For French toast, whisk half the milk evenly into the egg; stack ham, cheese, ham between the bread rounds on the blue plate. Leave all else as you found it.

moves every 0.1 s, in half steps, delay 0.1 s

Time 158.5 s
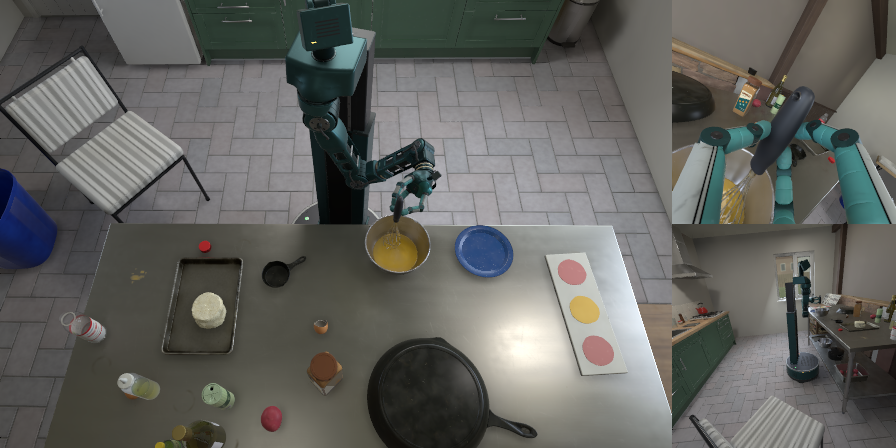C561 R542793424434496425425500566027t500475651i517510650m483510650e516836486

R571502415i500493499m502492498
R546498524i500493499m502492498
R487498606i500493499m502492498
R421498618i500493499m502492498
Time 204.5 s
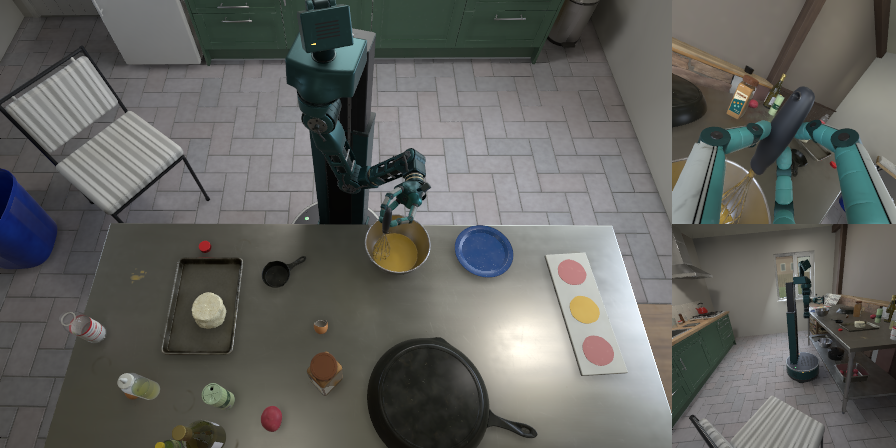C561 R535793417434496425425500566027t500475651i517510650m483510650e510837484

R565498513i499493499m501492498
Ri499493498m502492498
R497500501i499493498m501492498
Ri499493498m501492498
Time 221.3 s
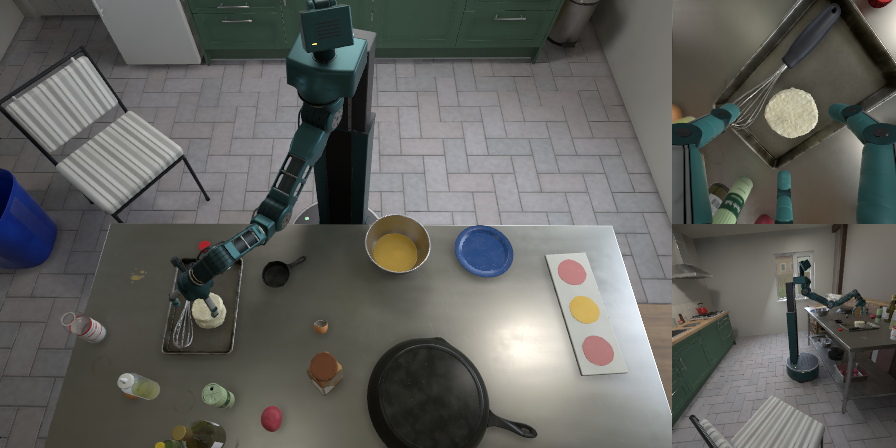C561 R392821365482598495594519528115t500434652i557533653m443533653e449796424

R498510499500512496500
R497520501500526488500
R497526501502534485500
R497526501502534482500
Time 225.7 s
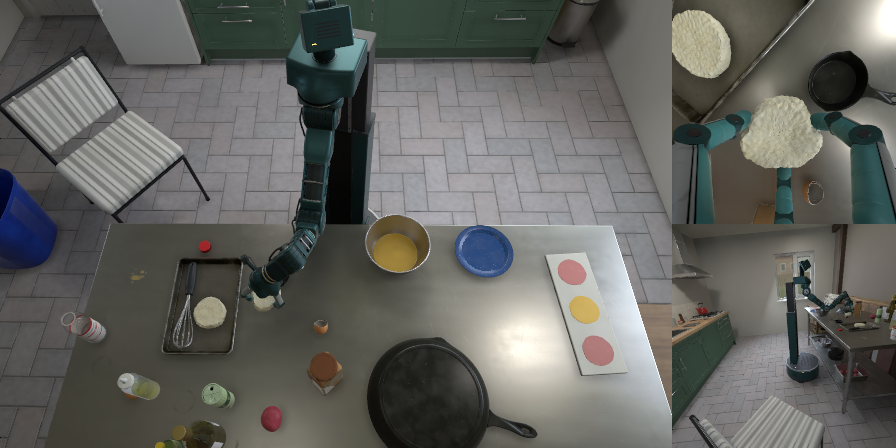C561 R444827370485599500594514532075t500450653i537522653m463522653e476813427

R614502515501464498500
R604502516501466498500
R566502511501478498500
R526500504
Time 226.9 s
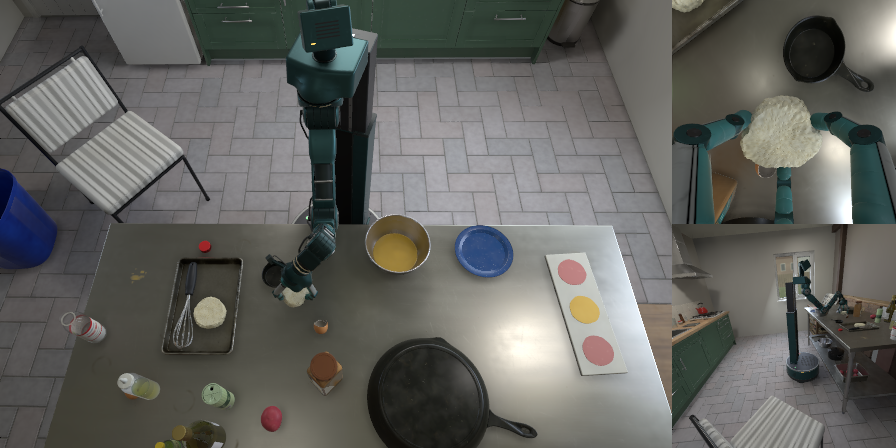C561 R462828375486599498585513552074t500450653i537522653m463522653e486819432

R497500501 B500500452
B500500445
B500500439
R499500502 B500500432
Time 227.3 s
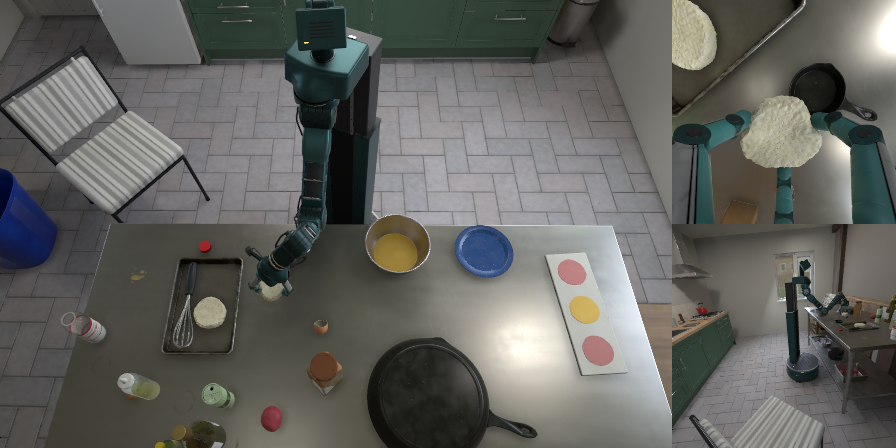C561 R443828380486599500591513539074t500450653i537522653m463522653e476819434

B500500426
B500500422
B500500418
R499498502 B500500415
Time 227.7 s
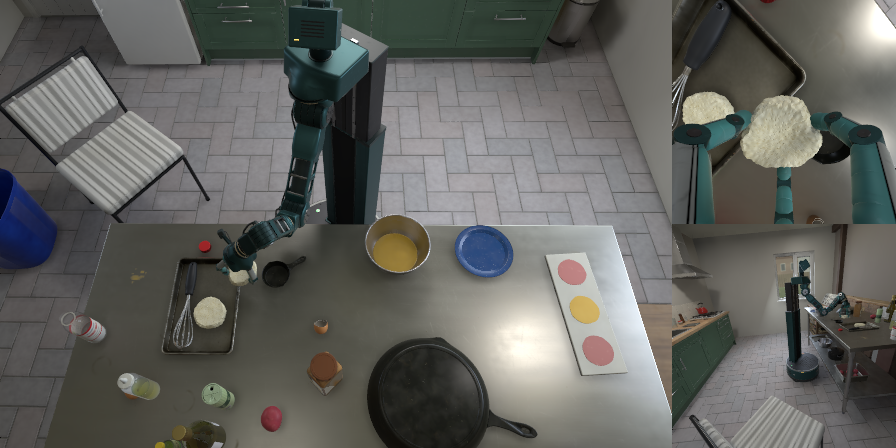C561 R417828394486599503597513519074t500450653i537522653m463522653e461819439

B500500413
B500500413
R500500500 B499500413
B499500414
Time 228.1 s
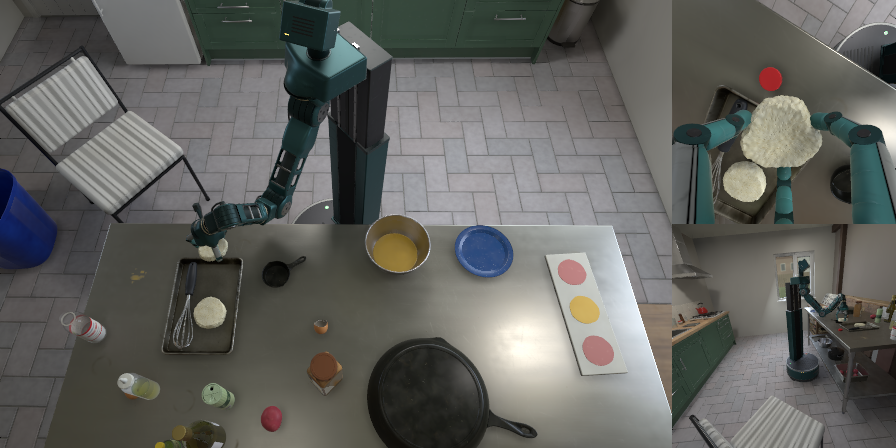C561 R391828416487599506599513494074t500450653i537522653m463522653e445819448

B500500416
B500500419
B500500424
B500500429
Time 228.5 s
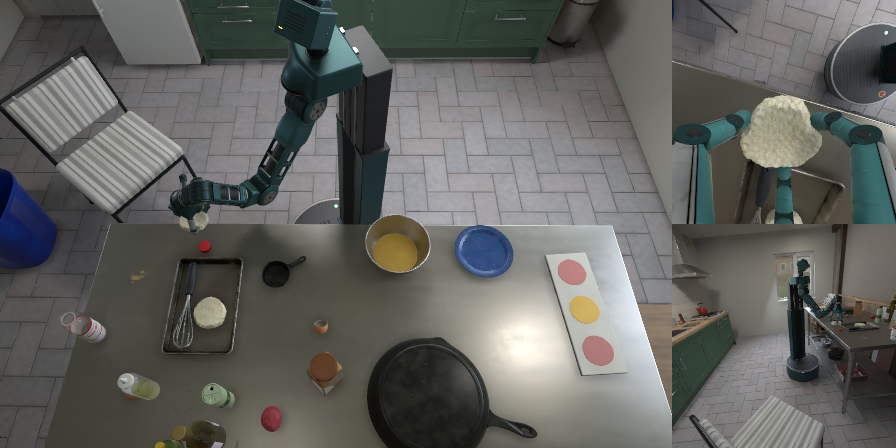C561 R372828442489599509595513471074t500450653i537522653m463522653e432819462

B500500434
B500500441
B500500448
R501500498 B500500456
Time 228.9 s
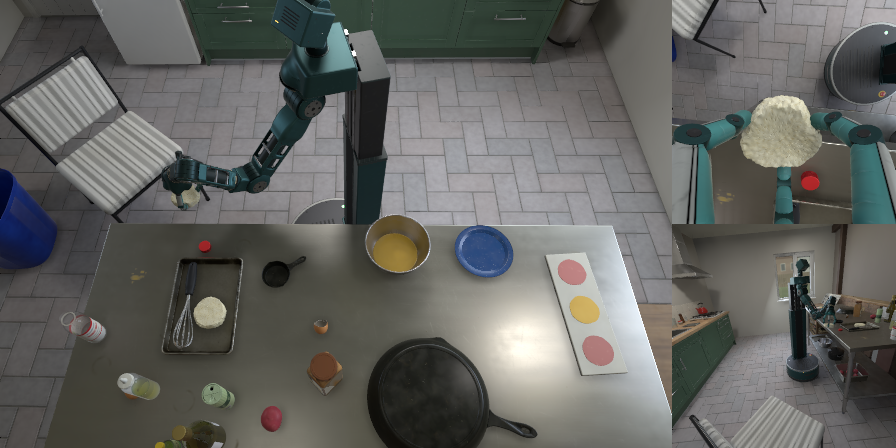C561 R362828465491599510588513454074t500450653i537522653m463521653e424819474

B500500464
B500500472
R501498498 B500500481
B500500491
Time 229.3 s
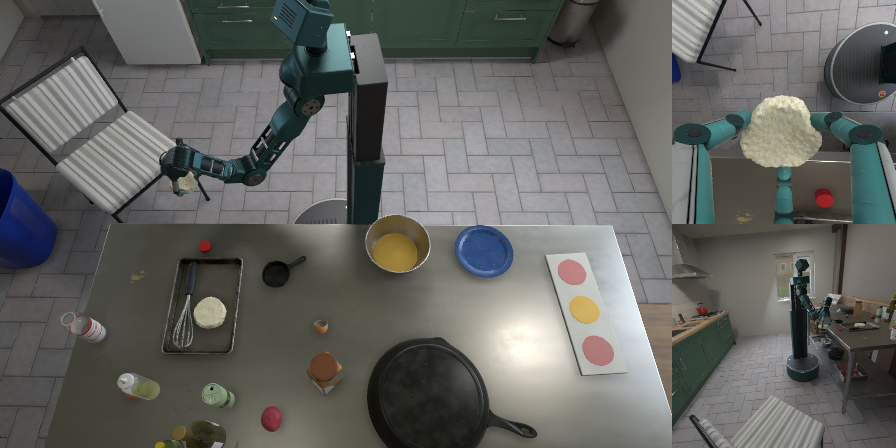C561 R359828478492599511583513446074t500450653i537522653m463521653e421819482

R500500496 B498500498
R499500497 B494500500
B488500500
B482500499
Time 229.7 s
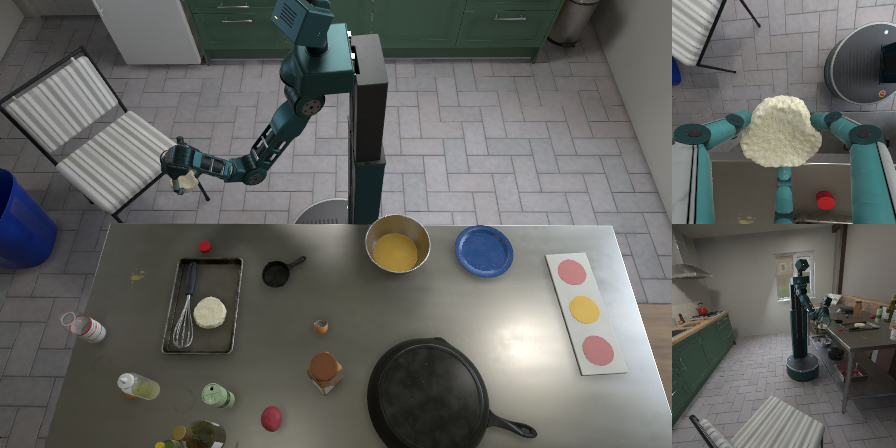C561 R359828479492599511583513445074t500450653i537522653m463521653e422819483

B476500498
B471500497
B465500496
B460500496
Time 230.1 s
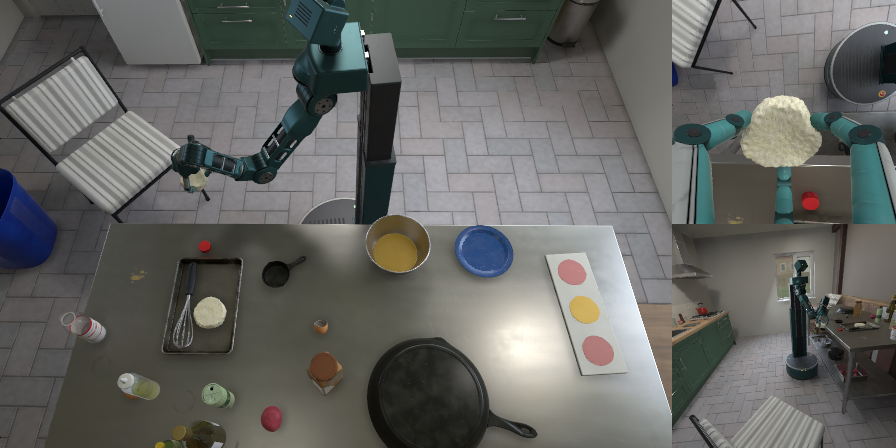C561 R370828481492599511582513445074t500450653i537522653m463521653e430819484

B455500496
B450500495
B446500495
B442500495
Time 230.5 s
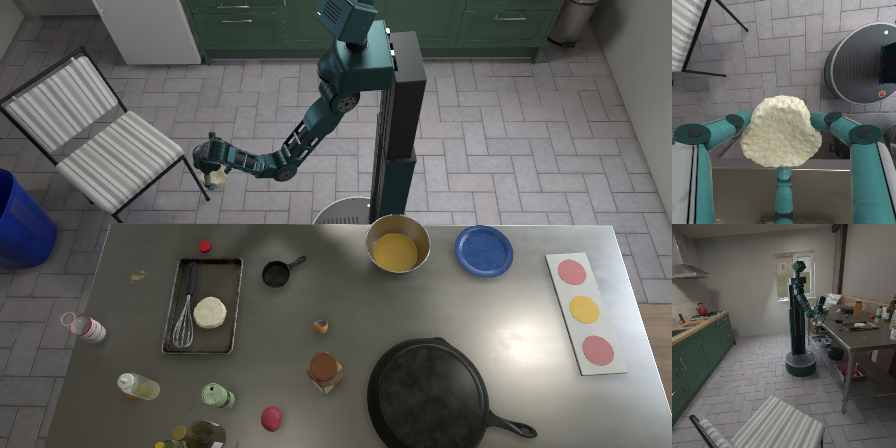C561 R388828484492599512582513444074t500450653i537522653m463521653e448819486

B438500495
B434500494
B431500494
B428500494
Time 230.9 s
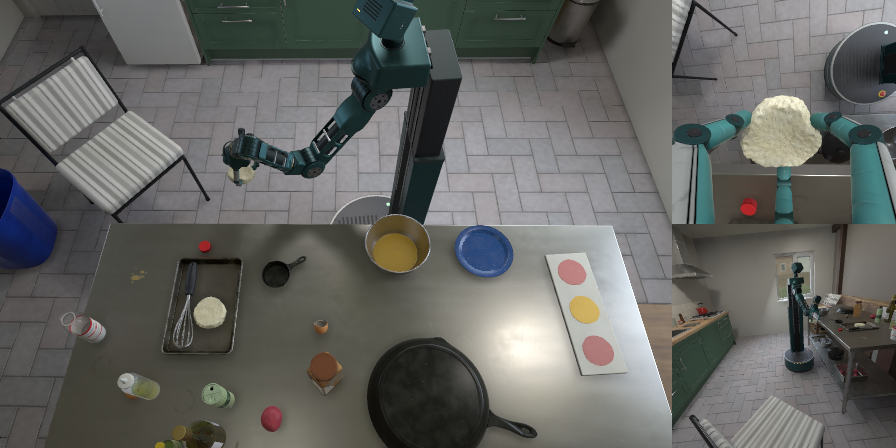C561 R414828488492599512581513443074t500450653i537522653m463521653e473819489

B426501493
B424501493
B424501494
B422500496
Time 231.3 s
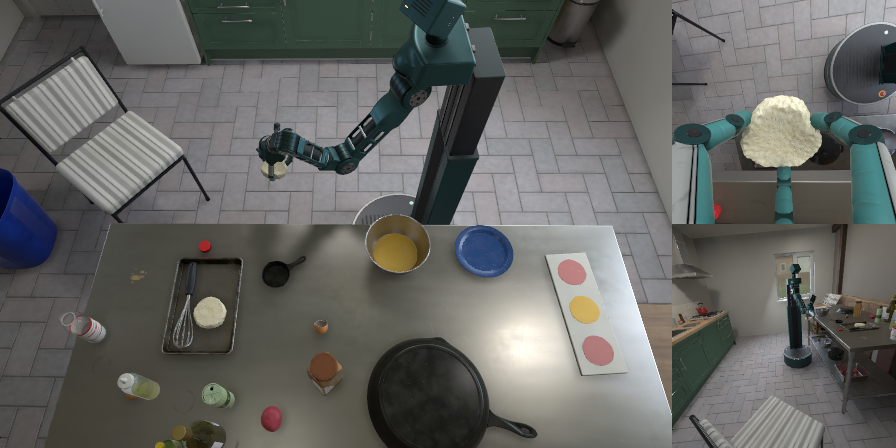C561 R444828492493599512580513441074t500450653i537522653m463521653e503819492

B421500495
B421500494
B422501492
B423501493
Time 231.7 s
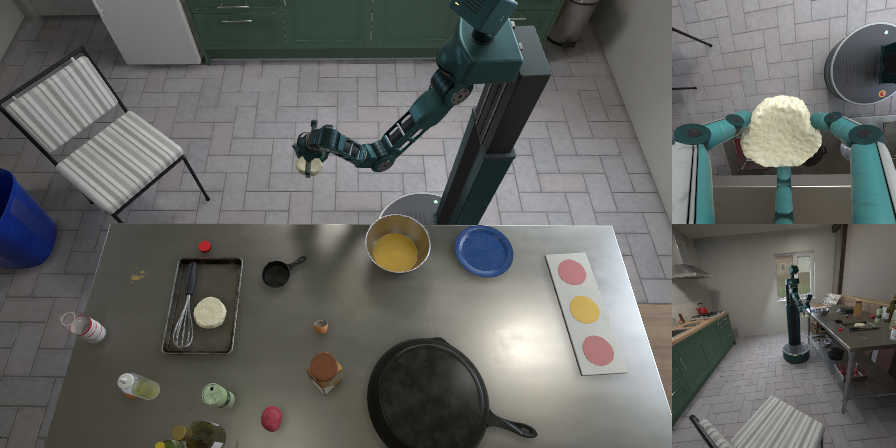C561 R476828496493599512579513440074t500450653i537522653m463521653e535819495

B423501495
B425500496
B428500495
B430500494
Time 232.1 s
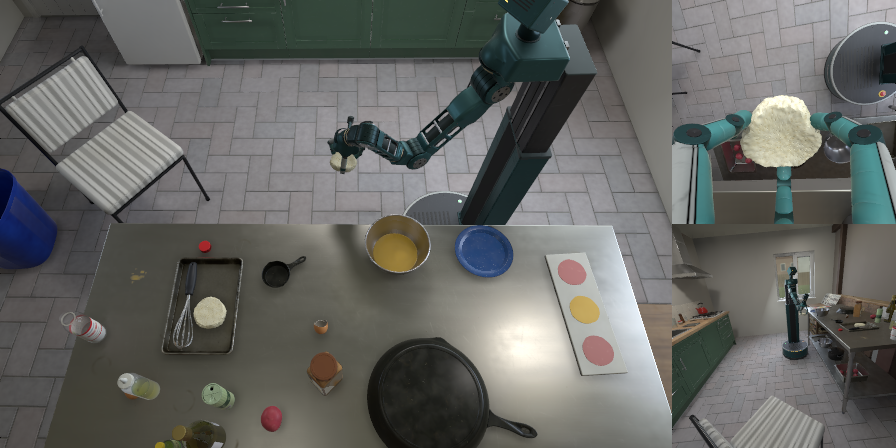C561 R507828499493599512578513439074t500450653i537522653m463521653e566819497

B433501494
B436500495
B440500496
B444500496
